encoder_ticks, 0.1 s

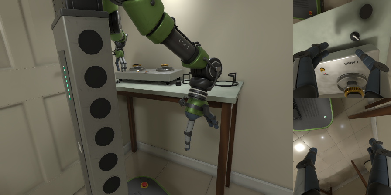R joints 8 -25 79 -4 -79 -6, 193 -238 751, 25 0 -97, 97 0 25, 126, tips 0 -75 146, 12 74 147, -12 74 147. L joints 56 -3 92 -24 -59 -138, 281 584 930, 0 -3 -100, -1 100 -3, 68, tips 0 43 145, 12 -42 147, -12 -42 147. Torso joints 831. Base. Camera -250 -578 1056, 52 81 -28, 83 -56 -6
2137,1760,2946,2008,1148,1975,126,0,-75,146,12,74,147,-12,74,147,2685,2013,3100,1770,1380,476,68,0,43,145,12,-42,147,-12,-42,147,831,0,0,2048

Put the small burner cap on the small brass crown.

2136,1760,2946,2008,1148,1976,126,0,-75,146,12,74,147,-12,74,147,2812,2027,3040,1825,1470,366,69,0,43,145,12,-42,147,-12,-43,147,831,0,0,2048
